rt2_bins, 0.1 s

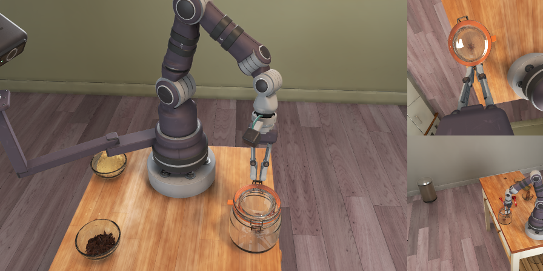R 186 110 135, 17 -10 -98, -47 -88 0, 6. Camera 637 -172 647, -73 27 -62, 35 94 -2

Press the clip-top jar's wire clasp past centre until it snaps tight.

0 129 128 127 128 128 128 233
